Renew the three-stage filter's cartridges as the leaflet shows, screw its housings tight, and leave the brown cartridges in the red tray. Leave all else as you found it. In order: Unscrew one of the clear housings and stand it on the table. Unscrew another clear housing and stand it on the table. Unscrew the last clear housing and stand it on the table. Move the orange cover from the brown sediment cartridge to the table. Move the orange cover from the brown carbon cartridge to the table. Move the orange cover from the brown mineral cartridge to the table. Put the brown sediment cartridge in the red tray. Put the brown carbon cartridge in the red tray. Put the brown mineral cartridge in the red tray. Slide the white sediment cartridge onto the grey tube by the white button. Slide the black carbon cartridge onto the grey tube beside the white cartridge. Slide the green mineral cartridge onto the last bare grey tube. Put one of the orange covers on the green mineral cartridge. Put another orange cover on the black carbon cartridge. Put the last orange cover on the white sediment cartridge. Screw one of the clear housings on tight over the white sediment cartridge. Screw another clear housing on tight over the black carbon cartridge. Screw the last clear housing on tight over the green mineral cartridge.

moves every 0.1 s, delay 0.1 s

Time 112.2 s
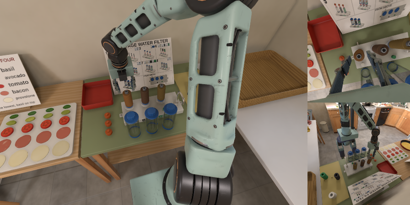C552 R466633376495598520597500525060e527517317 E485552

R500522499
R500518500
R500510500
hold
hold
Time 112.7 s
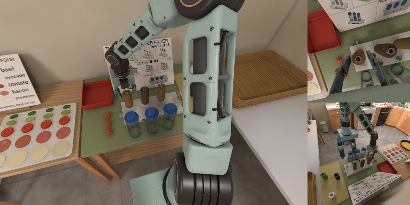C552 R466643376495598520597500525060e525520321 E485552

R500500500500501500473
R500500500
hold
hold
hold
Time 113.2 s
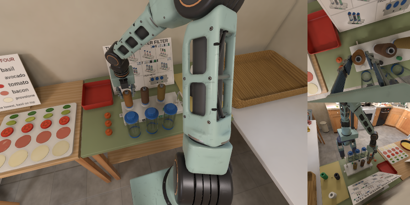C552 R466643376495598520597500524045e524520321 E485552

hold
hold
hold
R500490500
R500478500
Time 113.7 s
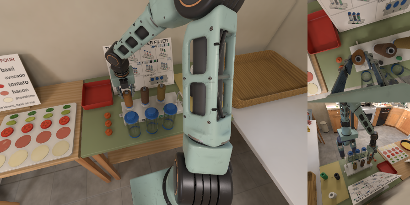C552 R466643376495598520597500524044e524520321 E485552

R500464500e511488484
R500455500e512486480
R500450500500500500500e510486477
R499450501500499500500
R494454505500497500500
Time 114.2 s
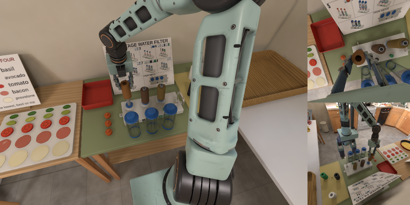C552 R466623376495598521597500524044e529513311 E485552

R486462510500496500500
R475487518500495500500
R466512525500493500500
R464527528500493500500
R464528527501493501500
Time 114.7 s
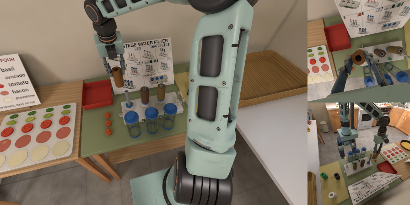C552 R456611383494598519595500532044e526516316 E485552

R465528525501493501500e478532534
R465528525501493501500e477534531
R465528526501493501500e474536527
R465528527501493501500e471538524
R465528526502494501500e469539520
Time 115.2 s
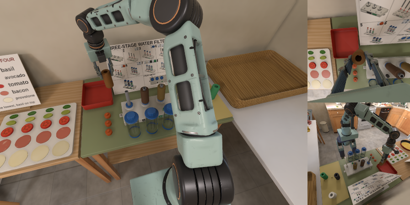C552 R437626397491598518590500544044e512535335 E485552

R466530525502494501500
R473536520501493501500
R481541515501493501500
R489540509502495501500
R496533504502497500500
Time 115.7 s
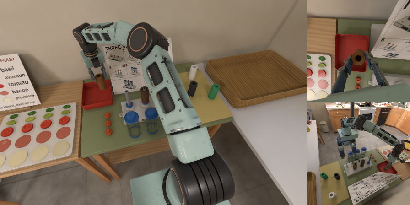C552 R421645409489598516583500555044e496558344 E485552

R500523500501498500500
R501514500
R501506500
hold
R500500500
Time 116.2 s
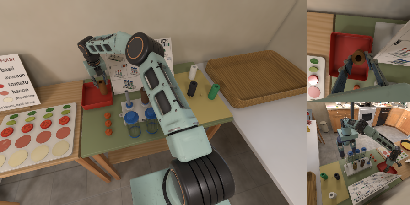C552 R420656410488598517582500558044e495563345 E485552

hold
R500500500500500500514
hold
hold
hold
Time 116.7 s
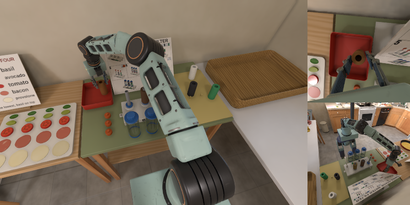C552 R421656410488598517582500558057e495563345 E485552

hold
hold
R500488500
R500474500
R505462498500502500503e508481496
R512458495499504500500e514475495
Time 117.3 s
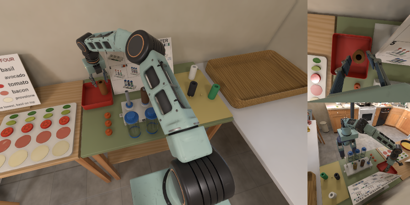C552 R421651410488598517582500558058e495560344 E485552

R525465490499505499500e524469494
R538476485499506499500e533465493
R544484483498506499500e536465489
R545486483498506499500e534468487
R545486482498507499500
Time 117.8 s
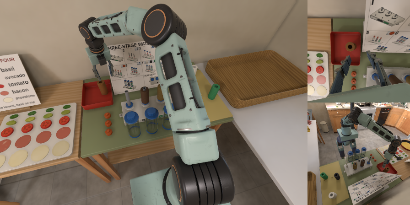C552 R433635405490598518586499551061e510543340 E485552

R545486482498507500500
R544487482498507499500
R545488482497507499500
R545492483497506499500
R547496482498507499500e527481478
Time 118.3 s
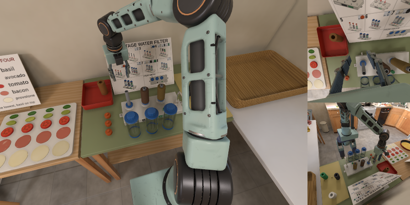C552 R460627394493598517592500538061e527526328 E485552

R546498482498507499500e525483477
R546501482498506499500
R539506485498506500500
R530509488498505499500
R517508494
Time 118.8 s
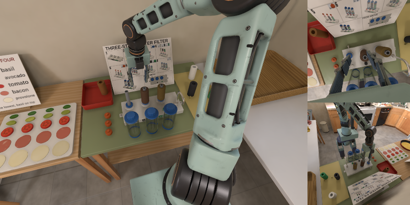C552 R485627384495599515596501527061e539517316 E485552

R505506498
R501503500
hold
R500500500
hold
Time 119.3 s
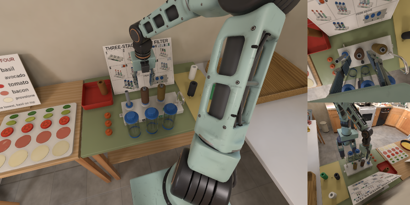C552 R489629383497599514597500525061e540516314 E485552

hold
R500508500
R501517499
R501523499
R501524499
R500522499
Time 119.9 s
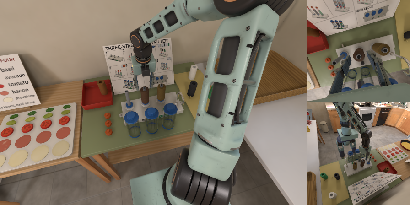C552 R489636382497599514597500525061e540518317 E485552

R500517500
R500510500
hold
hold
R500499500500501500472
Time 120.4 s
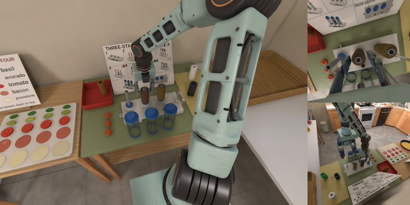C552 R489643382497599514597500525061e539521321 E485552

Re504501501
hold
hold
hold
hold
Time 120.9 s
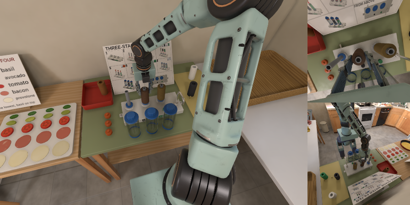C552 R489643382497599514597500524045e540521321 E485552

hold
hold
R500490500
R500477500
R501462500
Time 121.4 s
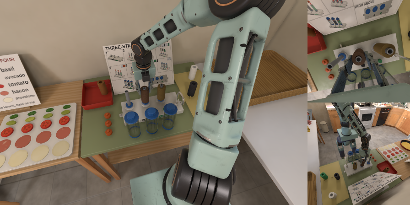C552 R489640382497599514597500524044e540521320 E485552

R500452500
R500448500
R498449501500499500500e502488479
R489454501500497500500
R478463502499495500500
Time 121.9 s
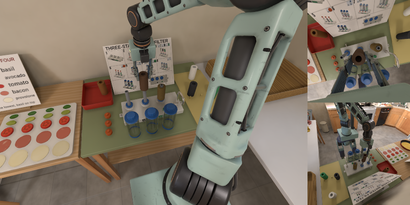C552 R489614382496599514597500525044e540512308 E485552

R463480503499494500500
R453499504500493500500
R448508505501493500500
R448511505501493500500e478519529
R450515504501493501500
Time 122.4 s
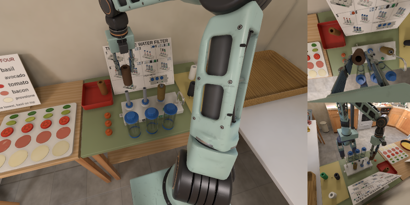C552 R466609384496599513593499537044e532516315 E485552

R452520504500492501500
R453523504500492501500
R453524504501493501500
R453523504501493501500
R453524504501493501500e467529519
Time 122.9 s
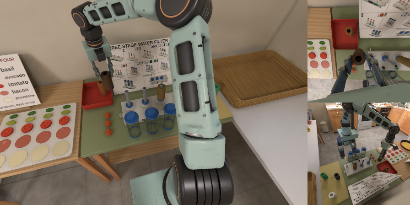C552 R439620386494599512587500549044e517529330 E485552

R453524505501493501500
R453524504501492501500
R453524504501492501500
R455525504501493501500
R462532504501493501500
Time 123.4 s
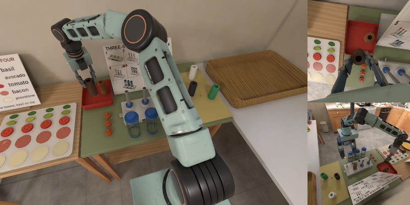C552 R413634389492599510579500561044e496546338 E485552

R470538503501493501500
R483539503501494501500
R495534502501496501500e497520507
R500525501
R501514501
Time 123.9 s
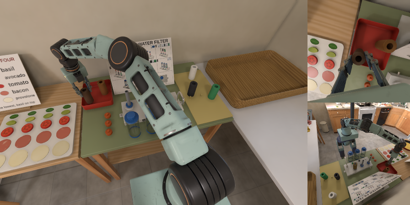C552 R403654390491599510572500569044e483563339 E485552

R501506500
hold
hold
hold
R500500500500500500514
hold
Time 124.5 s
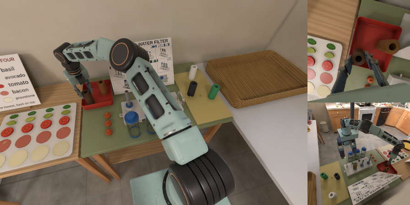C552 R403656390490599510572500569044e484565340 E485552

hold
hold
hold
hold
R500487500
R501473500
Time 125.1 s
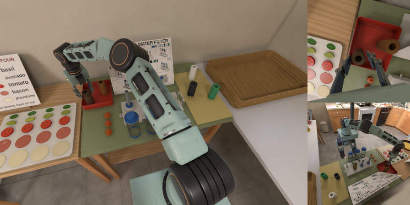C552 R403656390490599511572500569059e484565340 E485552

R506461500499502500503
R514459500499504499503
R529467500499505499500
R543478499498506499500e537471503
R549485500498507499500e540473502
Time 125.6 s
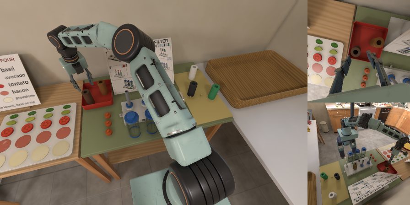C552 R407639390491599510575500566062e490553338 E485552

R549487500498506498500e538475498
R549487499498506498500e536476496
R549487500498507499500
R550488500498507499500
R550488500497506498500
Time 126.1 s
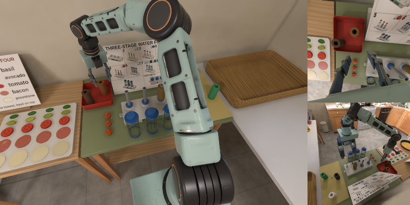C552 R436630389494599509583500555062e512538337 E485552

R551490500497506498500
R550493500498507498500e531486489
R551497499498507499500
R550499500498506499500
R551500500498506499500
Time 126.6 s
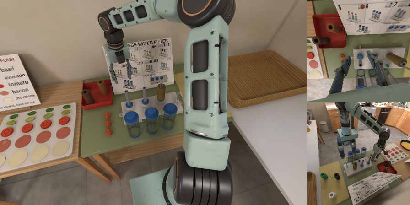C552 R461626389497600507589500545062e530528330 E485552

R551500500497506498500
R550500500497507498500e524494489
R550500500498507499500e525495488
R551500500498507499500e523495487
R548501500498506499500e520496488
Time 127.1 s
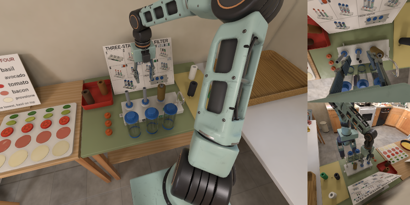C552 R493626389499600503594500533062e544523322 E485552

R541506500498505499500
R532510500499504499500
R517509500499503499500
R506505499
R500502500
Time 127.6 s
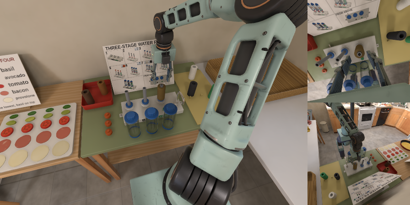C552 R512629389499600500597500524062e551522318 E485552

hold
hold
R500501500
hold
hold
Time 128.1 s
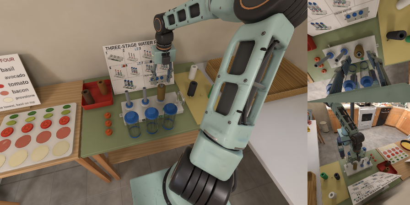C552 R512629389500600500597500524061e551523319 E485552

hold
R500508499
R501516499
R501522499
R500523499
R500522500
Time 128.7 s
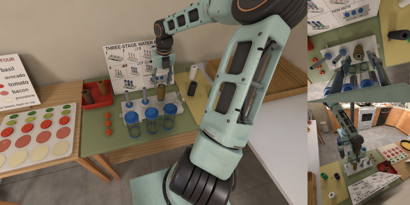C552 R513636388500600500597500524062e552524321 E485552

R500518500
R500510500
hold
hold
R500499500500500500472
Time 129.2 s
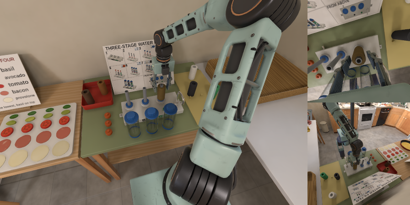C552 R513643388500600500597500524062e551527324 E485552

hold
R500500500
hold
hold
hold
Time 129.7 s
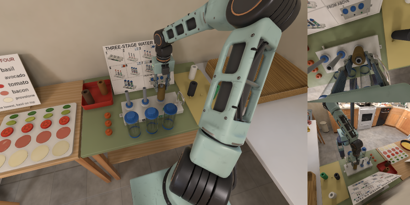C552 R513643388500600500597500524045e551527324 E485552

hold
hold
R500489500e504497495
R500476500
R501462500
R500453500
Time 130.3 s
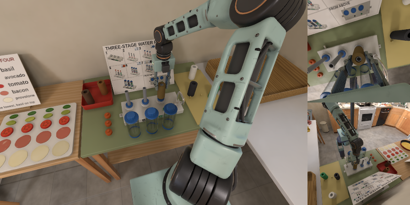C552 R513638388500600500597500524044e552525322 E485552

R500448500
R498447500e497486483
R488453501500498500500
R476464502500496500500
R461483503500494500500
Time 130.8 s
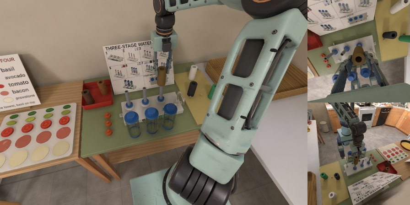C552 R511611388500600501597500525044e549517313 E485552

R451498504500494500500
R448508505500495500500
R447511505500494500500e478516525
R449515504501494500500e478518525
R450519503501494501500
